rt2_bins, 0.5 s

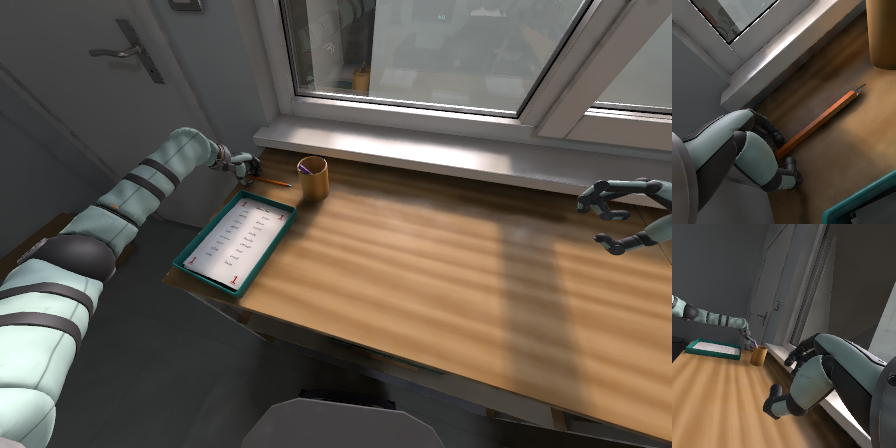R 447 -300 194, -2 71 -70, 70 52 50, 19, tips 14 17 91, 14 61 92, 5 37 62. L 709 314 -1, -4 -17 -99, -97 24 0, 13, tips 14 -21 91, 14 -58 92, 5 -36 63. Base. Head 6 36. Camera 235 9 451, 59 9 -80, 10 -99 -3

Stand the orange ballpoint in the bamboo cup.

0 128 128 128 128 128 128 193 128 128 128 128 128 128 128 128 128 127 128 127 128 128 128 236 129 124 128 129 133 128 128 128 128 128 128 128 128 128
